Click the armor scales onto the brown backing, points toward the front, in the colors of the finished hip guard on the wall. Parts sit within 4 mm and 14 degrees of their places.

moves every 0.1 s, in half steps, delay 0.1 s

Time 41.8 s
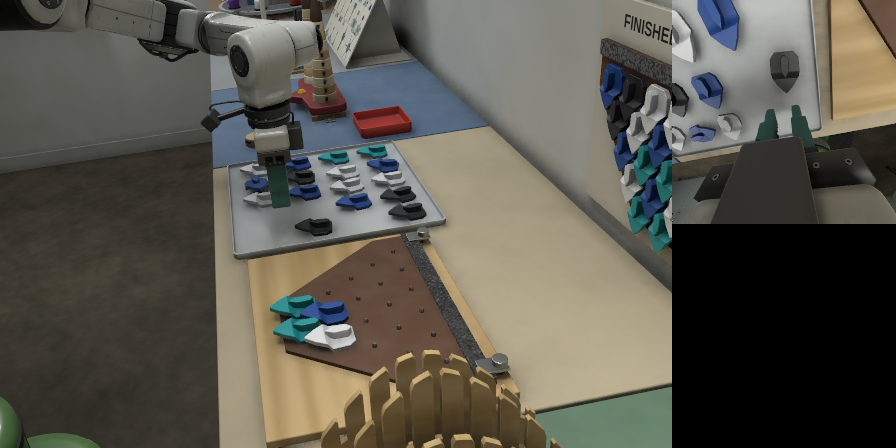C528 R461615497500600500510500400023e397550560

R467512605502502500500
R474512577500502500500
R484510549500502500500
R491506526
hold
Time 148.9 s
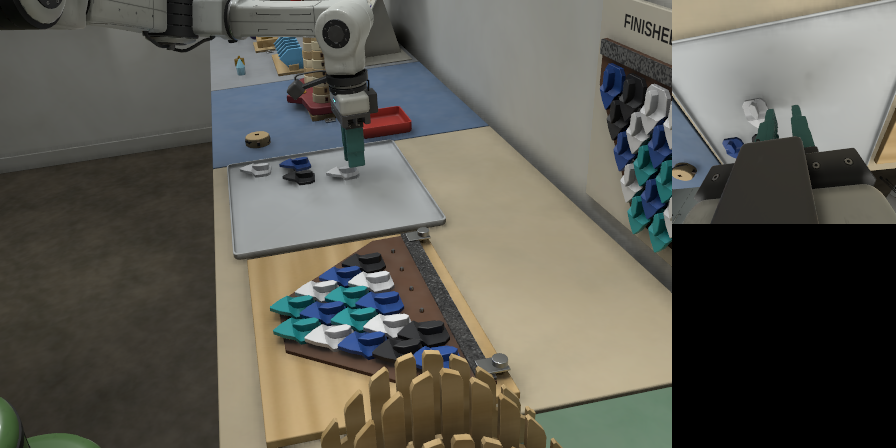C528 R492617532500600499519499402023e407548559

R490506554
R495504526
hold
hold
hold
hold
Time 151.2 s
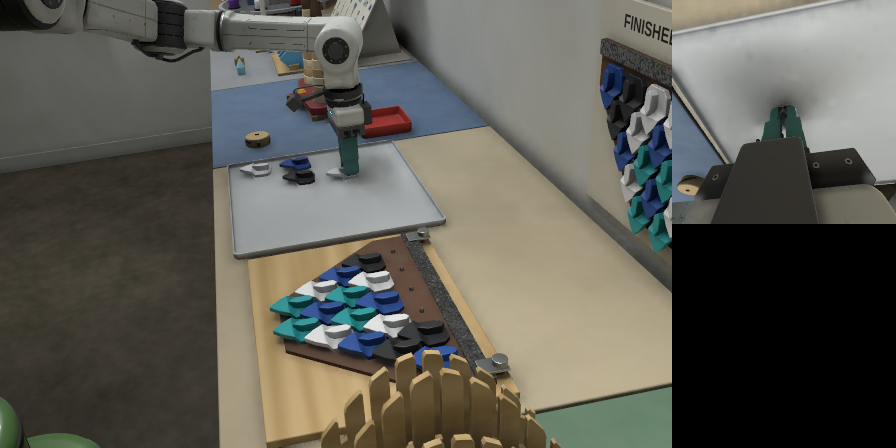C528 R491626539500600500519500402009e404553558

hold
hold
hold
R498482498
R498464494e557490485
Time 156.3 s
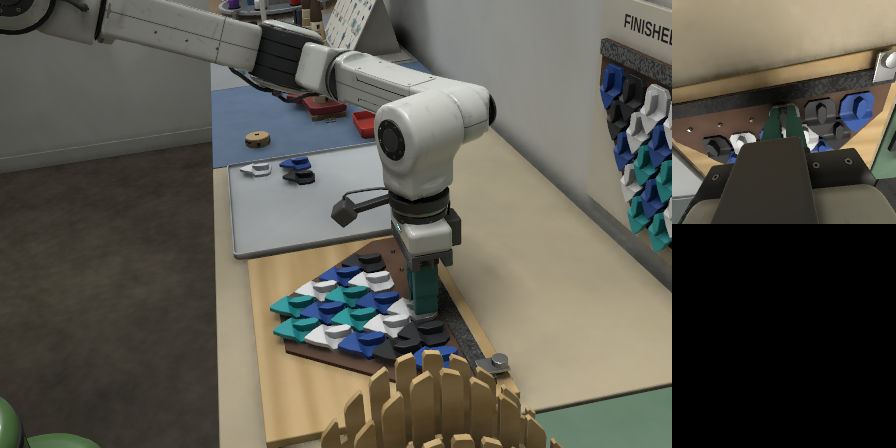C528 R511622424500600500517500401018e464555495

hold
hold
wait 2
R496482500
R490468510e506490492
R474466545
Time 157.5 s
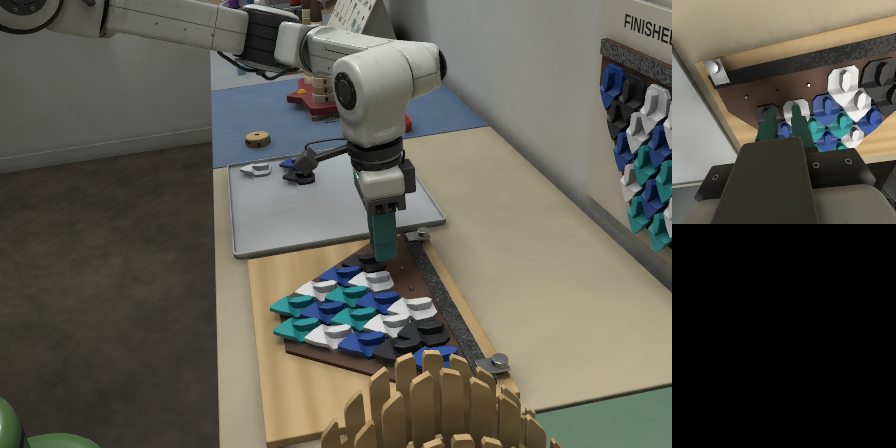C528 R497614452501600500514499401023e451553524

R441496617502504502500e430510579
R441498617502504502500e425508575
R441498615500504502500e421504568
R441500617500504502500e417502562
R443500617500504500500e415498554
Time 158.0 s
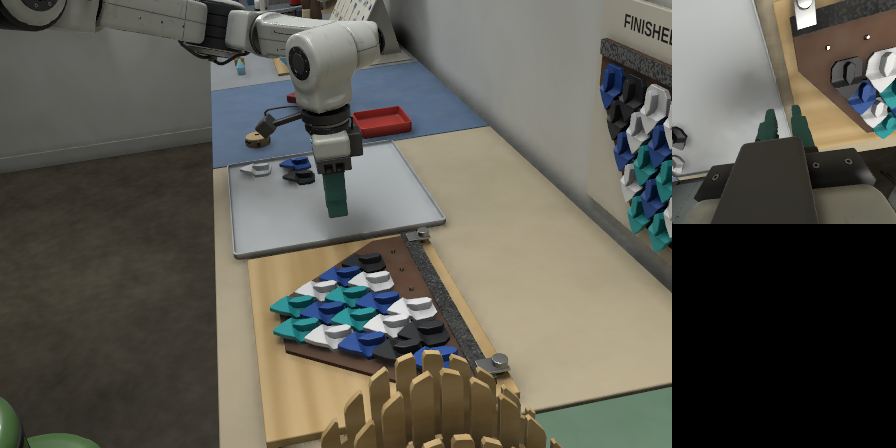C528 R482614483500600500510500401023e425552549

R443500615500504500500e416494546
R443502615502504500500
R443502617502504500500
R443504617500504502500
R443504617500504502500e433490515
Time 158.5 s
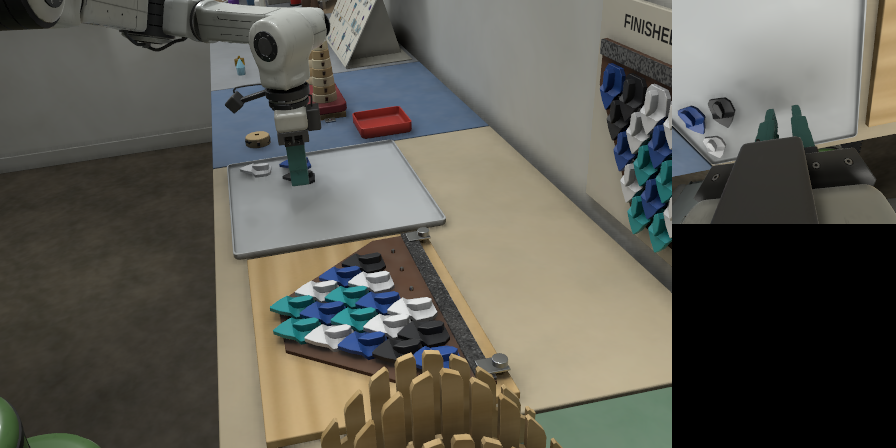C528 R467614515500600500506500400023e392547562

R443508617500504500500e442490509
R443508617e450494504
R445510610500504500500e464498500
R449510600
R462508576
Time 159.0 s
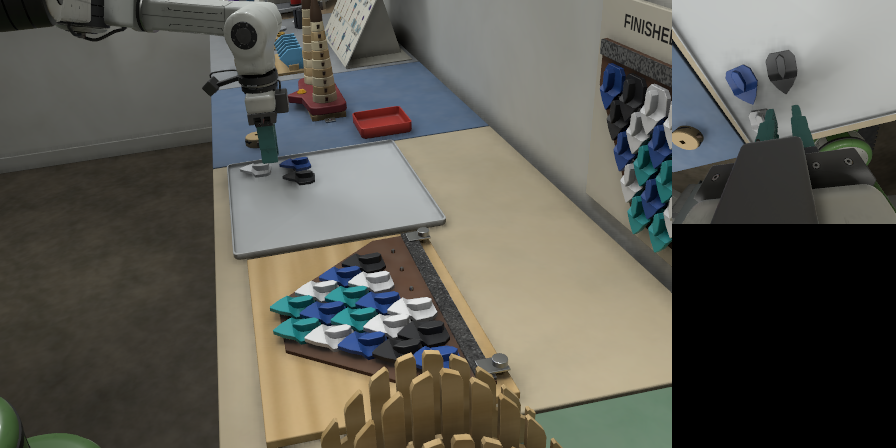C528 R452617544500600500503500400023e365542563

R474506551500502500500
R487504523
R494502508
hold
hold
R498518502
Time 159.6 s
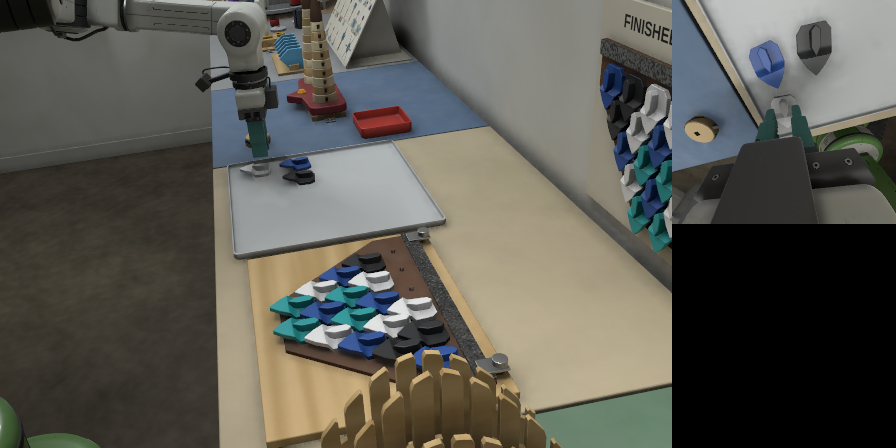C528 R449618551500600500502500400023e361541562

R498536502
R496538500
R496528500502500498477
R498518502
R498510502500500500500
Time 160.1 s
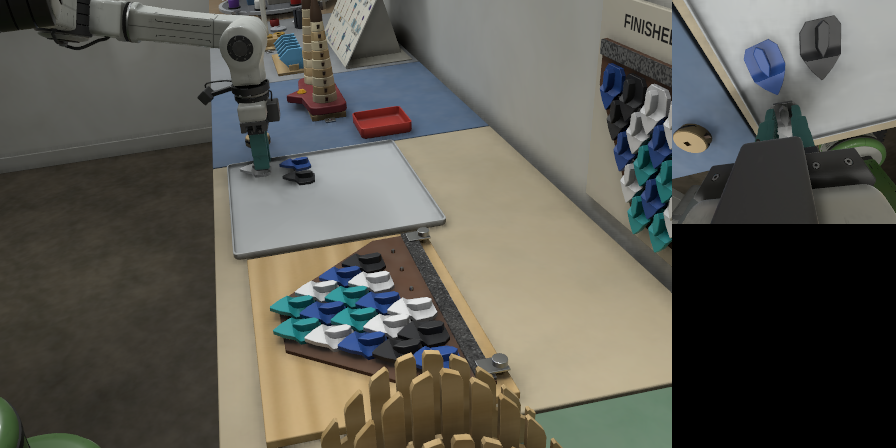C528 R449625551500600500502500400023e361546561

hold
hold
hold
hold
hold
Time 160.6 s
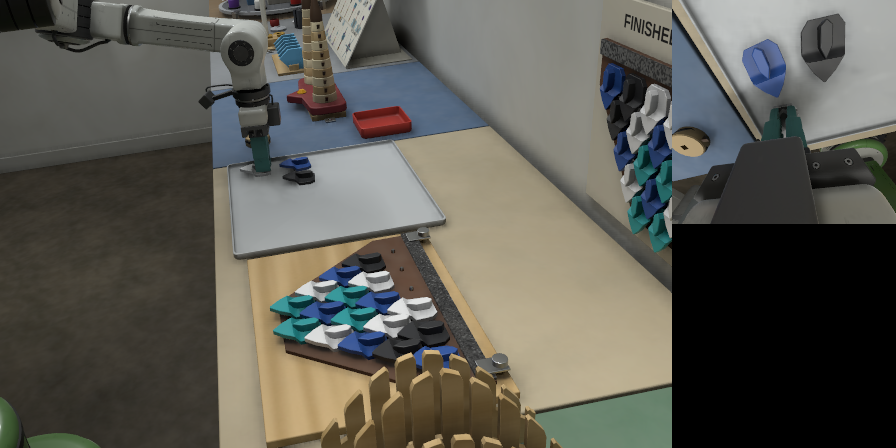C528 R449626551500600500502500400009e361546561

hold
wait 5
R496502502
hold
hold
R496480500
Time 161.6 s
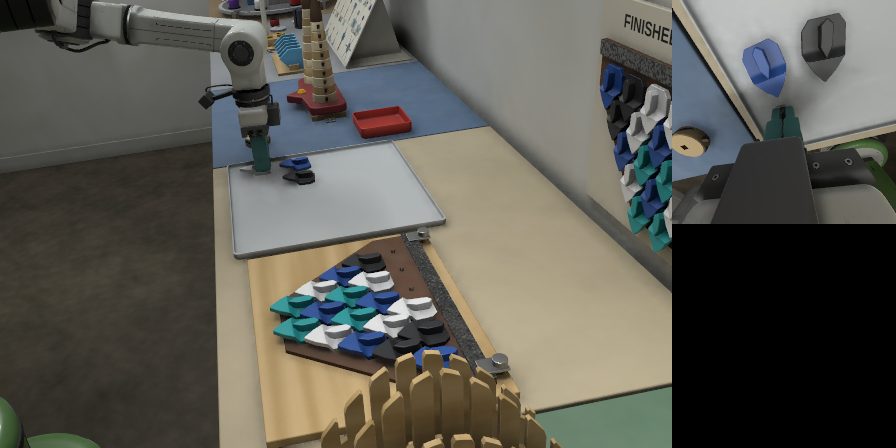C528 R449626551500600500502500400006e361546561

R500460494e561490513
R516450465
R535452430
R549462400500498500500
R555474386498496500500e652522501
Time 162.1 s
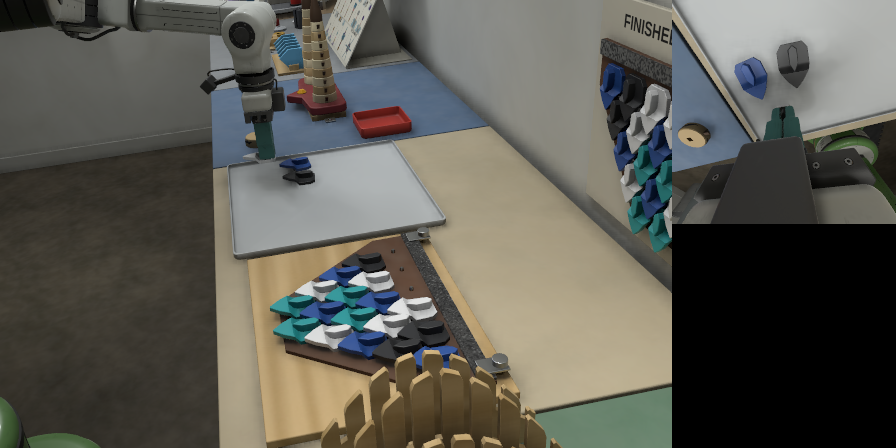C528 R456615538500600501503501400006e371542564

R558486381498494500500
R560490381
R560492381500496498500
R558494379500496498500e664532452
R558496379500496500500e665528438
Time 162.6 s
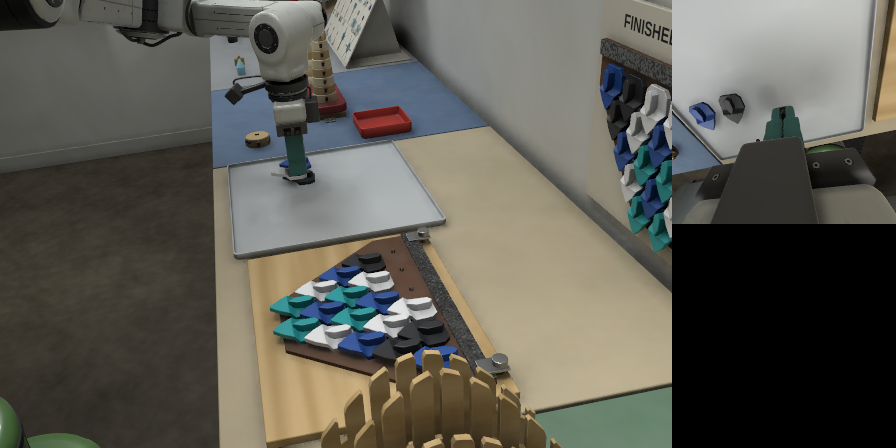C528 R472612506500600500507500400006e403547560

R560498379500496500500e658528425
R560498377498494498500e648528413
R558500377e637524404
R558502377498496500500e627522394
R558502377500496500500e617518385
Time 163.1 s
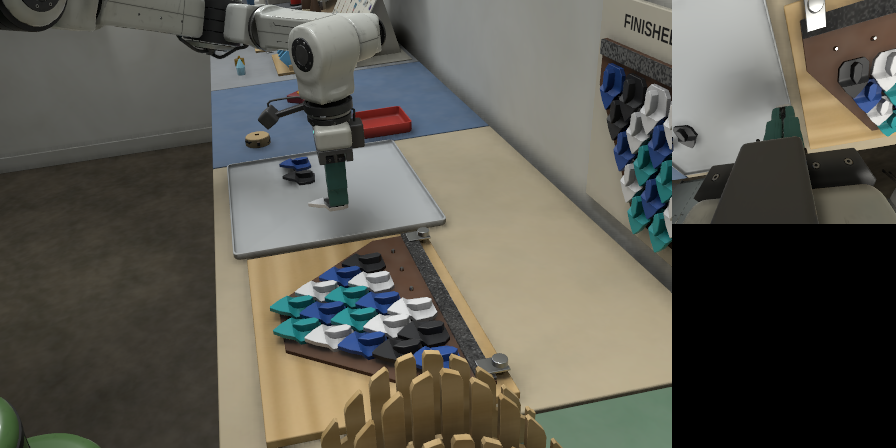C528 R489612474500600500511500401006e436550542

R558504377500496498500e608514379
R558506379498496498500e594514374
R555508382498496498500e580512374
R551510392500496498500e566510377
R538510420e547510398
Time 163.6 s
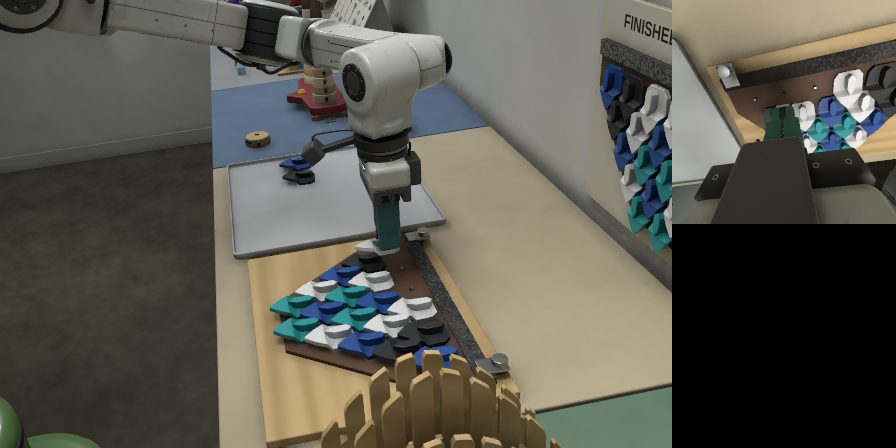C528 R505614443500600501515501401006e458551514

R524506447498498500500e529510425
R511502474
hold
hold
hold
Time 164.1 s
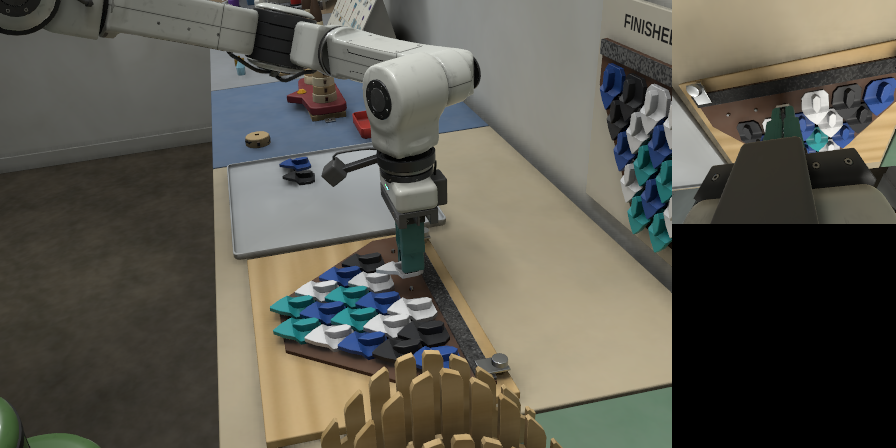C528 R509615436500600500516500401006e461550508

hold
hold
hold
R498498496
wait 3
R496514496
R498530496
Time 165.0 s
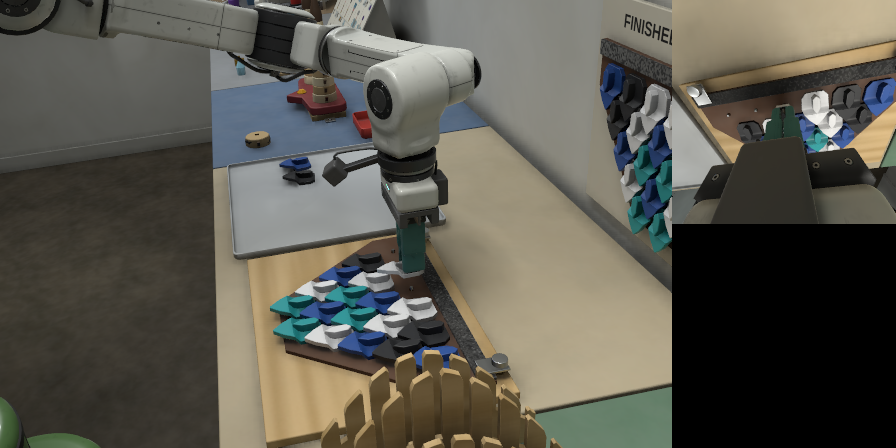C528 R509615436500600500516500401006e461551507

R498532496
R496524498
R496520498
R496520498
R496520496
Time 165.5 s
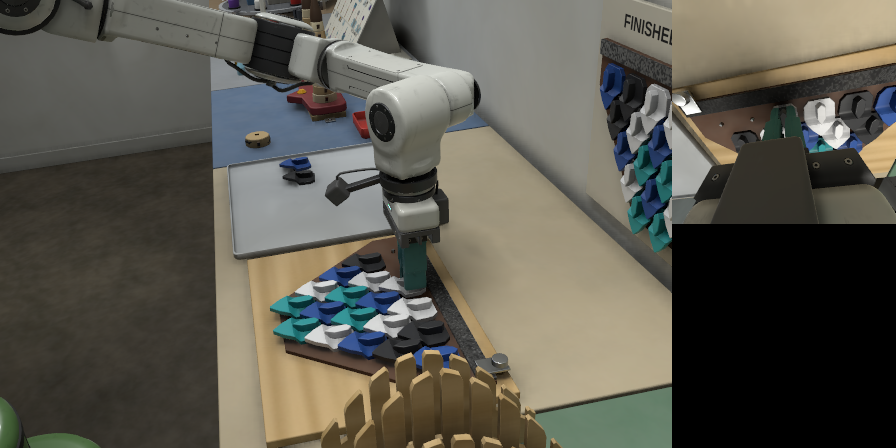C528 R509622436500600500516500401009e460554507

R496524496
R498512496
R498498496
R498496496
R498494496500500498500
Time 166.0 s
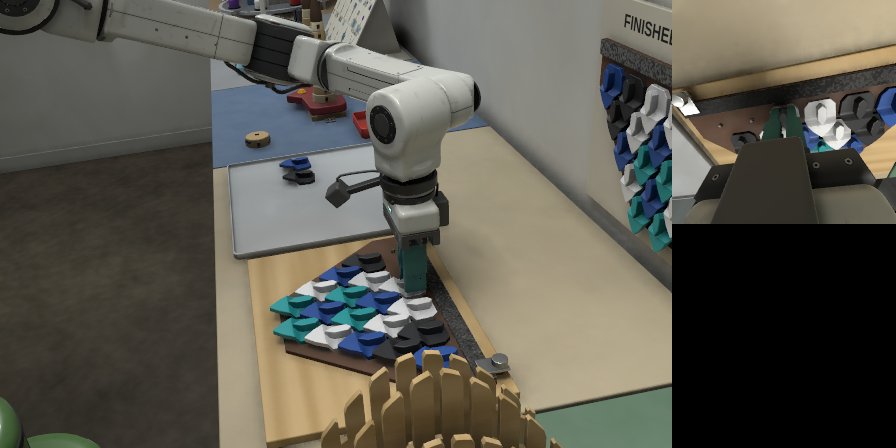C528 R509622436500600500516500401011e460555506

hold
hold
R498496496500500498512
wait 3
R498498498500500500500
hold
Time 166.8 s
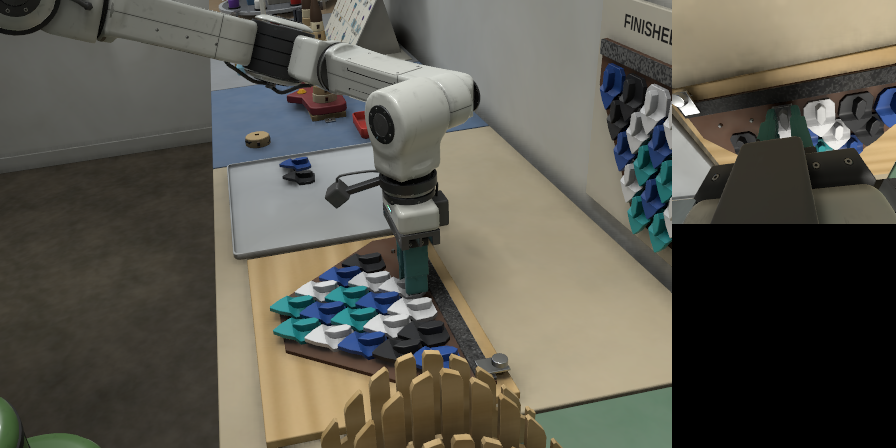C528 R509622436500600500516500401023e460555506

hold
hold
R494482500
R492468508e509490488
R480464541e495492520
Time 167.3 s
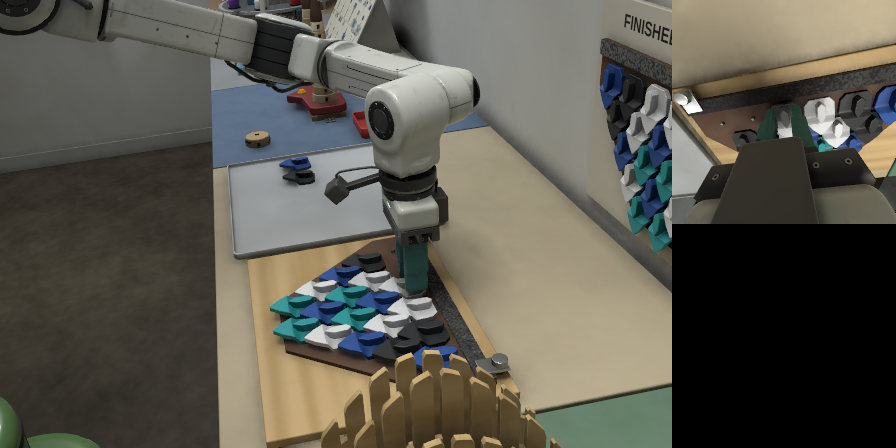C528 R509619437500600500516500401023e461553508

R468472577500502500500e476502551
R459478602500504500500e459508572
R455486612500504500500e448508576
R455492616500504500500e443508573
R455494616500506502500e439508567
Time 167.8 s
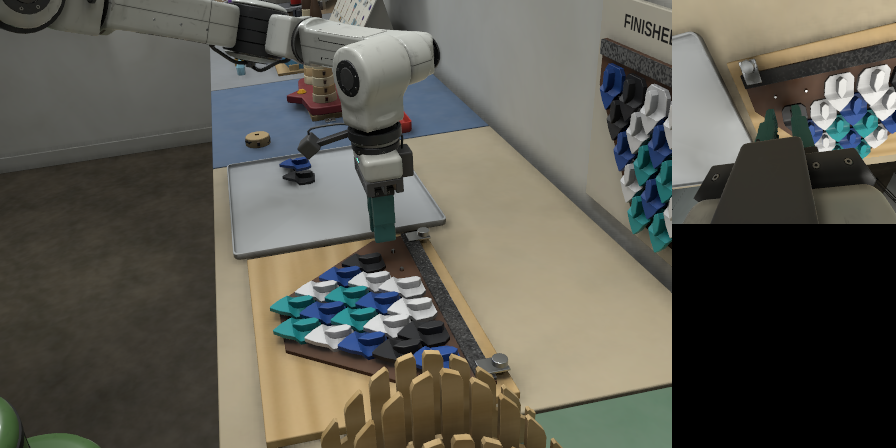C528 R499614464501600500513500401023e446551532

R455496616500506502500e435506563
R455496616500504500500e433504555
R455500616500504500500e434502549
R455502616502506502500
R455502618
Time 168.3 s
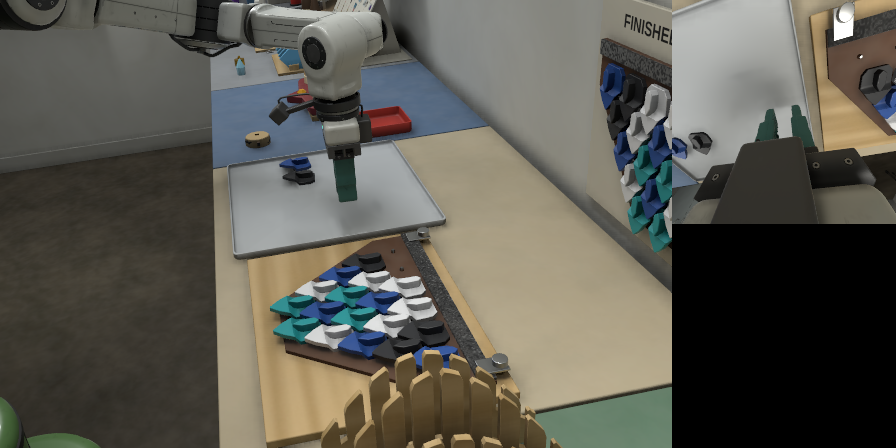C528 R487614495500600500508500400023e420549553

R455502616500504500500
R455506618500504500500e441498523
R455508616500506500500e451496516
R459510610500506500500e466500508
R461512598500504500500e478506503
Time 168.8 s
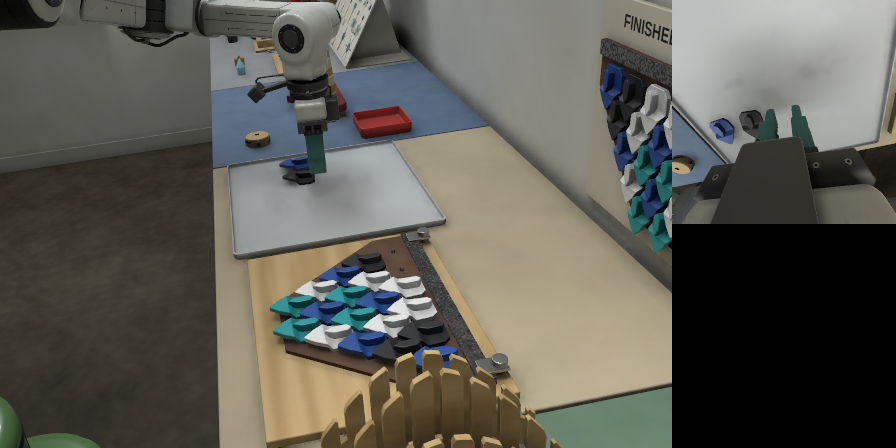C528 R475616526500600500503500400023e394546562

R471510575
R480508547500502500500
R491504522
hold
R498500500
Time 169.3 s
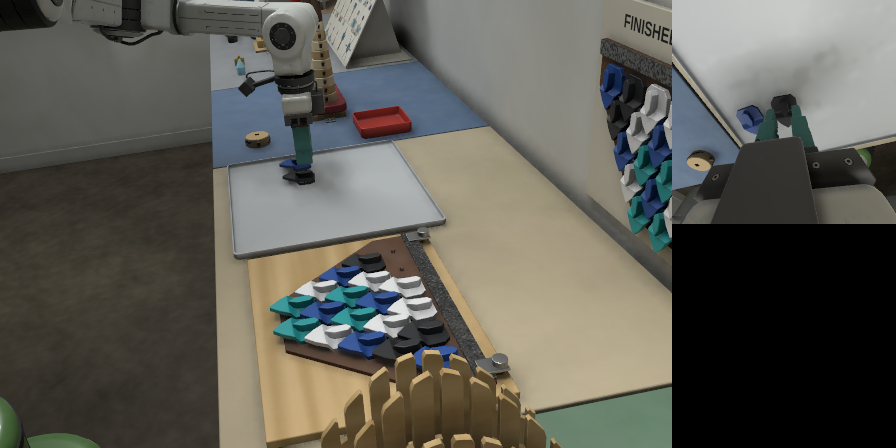C528 R471618538500600499502499400023e385545563

hold
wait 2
R498516500
R498532500
R496536500
R496528500500500498477
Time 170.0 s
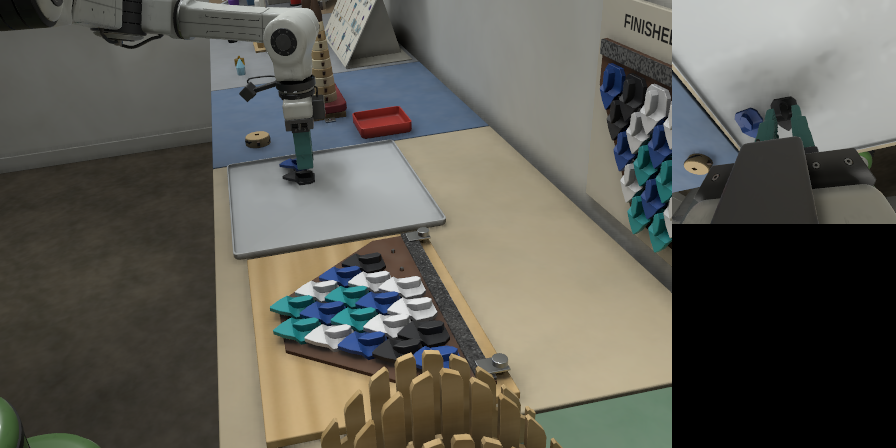C528 R471622538500600500502500400023e385548562

R498518500
R498510500
hold
hold
hold
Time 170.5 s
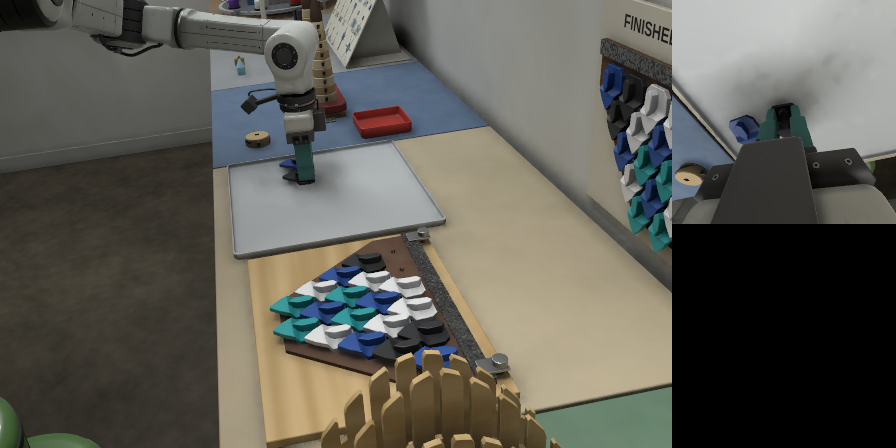C528 R471626538500600500502500400012e385550562

hold
hold
hold
hold
hold
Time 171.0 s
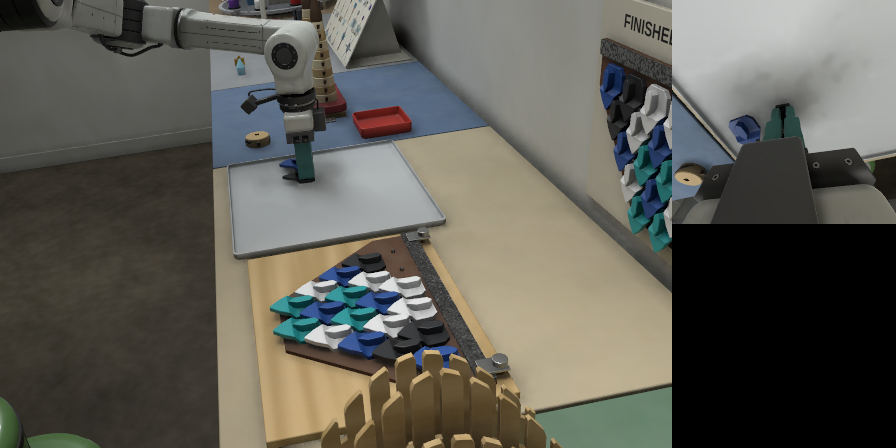C528 R471626537501600500502500400007e385550562

R498482500
R500462496
R511448468e580488494
R525446433500498500500e605490489
R536458404502496500500e629504476
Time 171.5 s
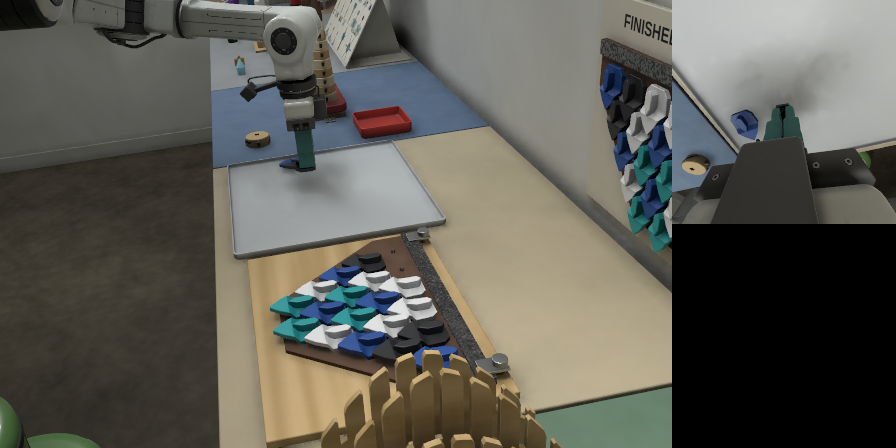C528 R473616530500600500502500400006e390545563

R543472388500494500500e642516462
R546484378500494500500e649524449
R546488376500494500500e647524439
R546494376e641526428
R546496378498494500500e636526418
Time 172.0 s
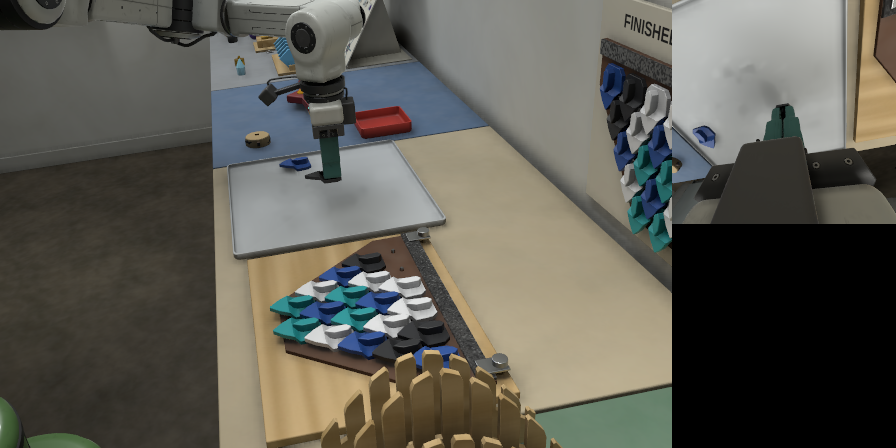C528 R486611499500600501507501400006e419547554

R546500376498494500500e630524408
R546500376500494500500e623522400
R546502376500494498500e613522391
R546506376500494498500e603520385
R543510382e592518382
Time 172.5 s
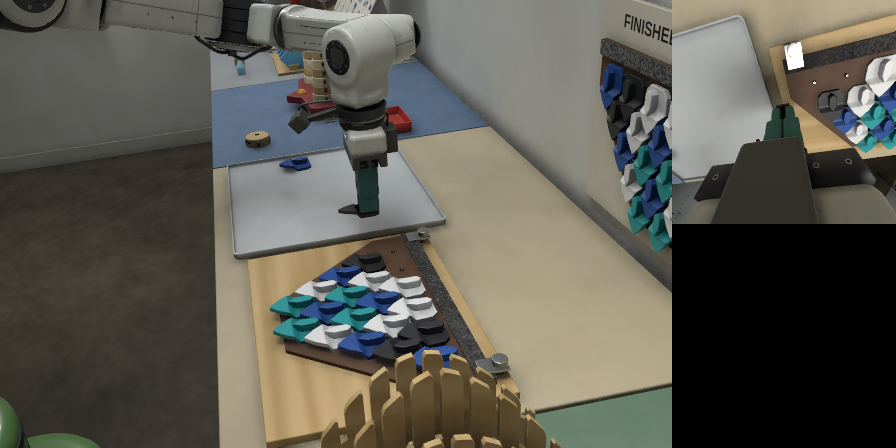C528 R500612467500600501513501401006e446549533

R537512392498496500500e575516387
R528510419498496500500
R516508449
R507504474498498498500
hold
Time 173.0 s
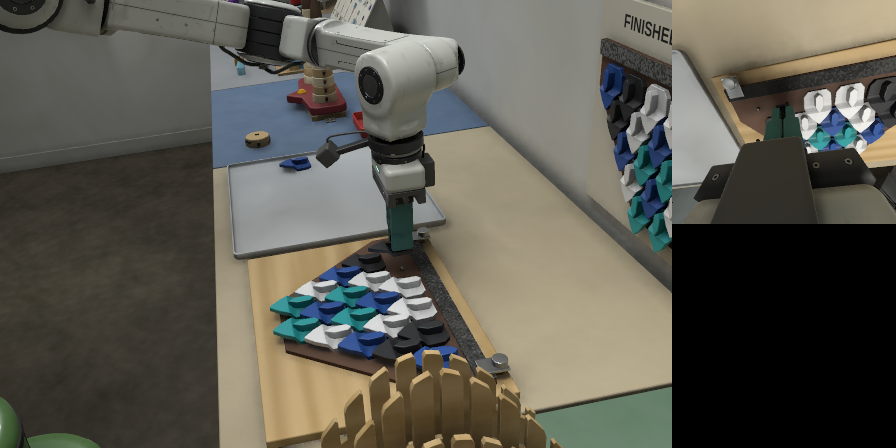C528 R507615449500600500516500401006e456550518

R496498498500500500500
hold
R496500498
R498514498
R496528498
R494530498
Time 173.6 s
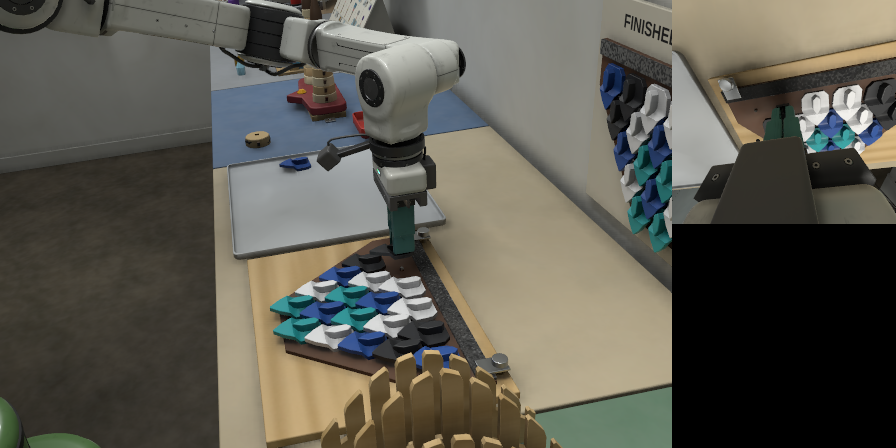C528 R507617448499600500516500401006e456552517

R496524498
R498520498
R496520498
R496520498
R496524498
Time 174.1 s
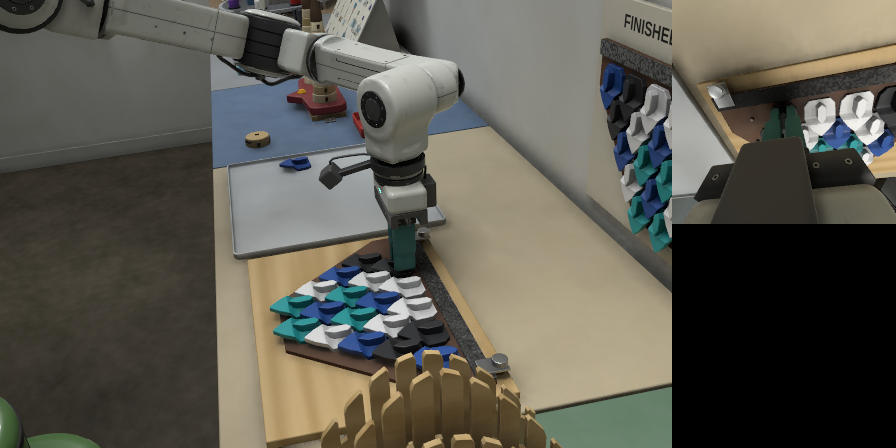C528 R507622448500600500516500401010e455555517

R496510498
R496498498
R496494498e513502475
hold
hold
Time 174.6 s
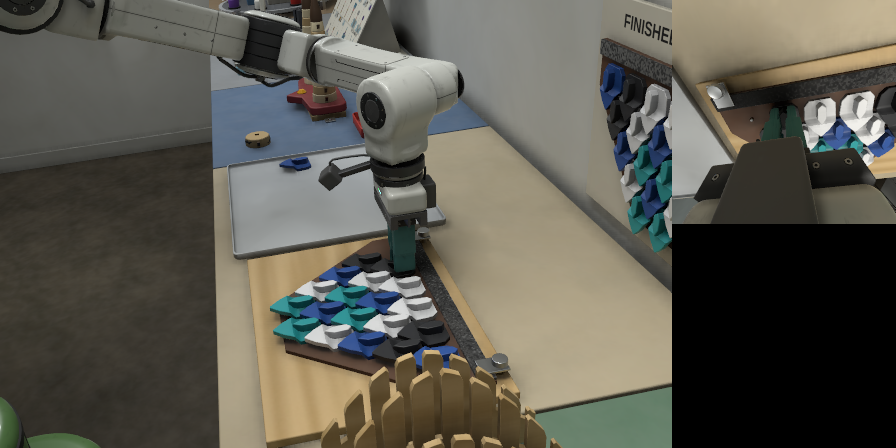C528 R507622448500600500516500401011e455554517

R498496498500500500512
hold
hold
hold
hold
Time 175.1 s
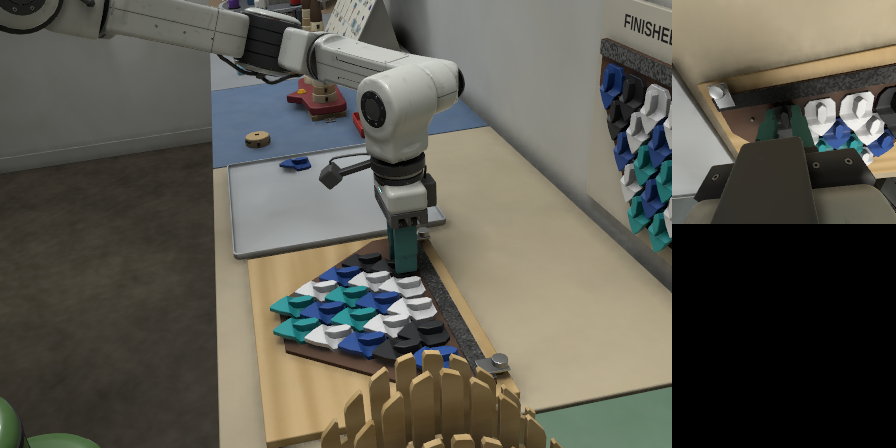C528 R507622449500600500516500401023e455554517

R496500498
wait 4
R496482500
R492466510
R480464545
R468474583e470500549
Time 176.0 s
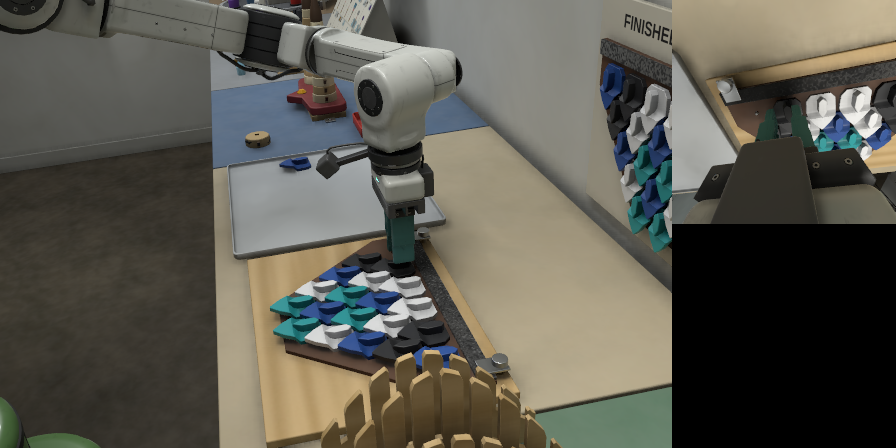C528 R505617453500600500516500401023e453552522

R459482608e453500566
R455486616500498500500e443504565
R452490618e435506563
R454494620e435504555
R456496620e434504549
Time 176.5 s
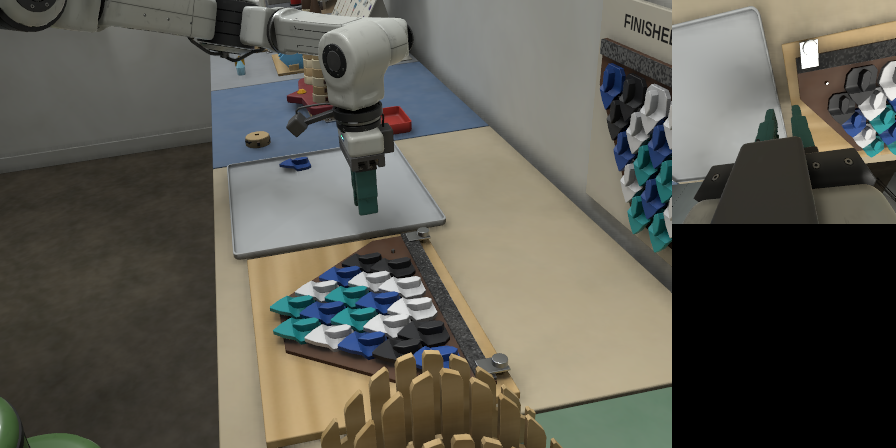C528 R494614484500600500517500401023e432550545

R454498620e436504541
R454500620500498500500e436502535
R454502620e441502527
R454502622502498500500e447502520
R454504622e453502514
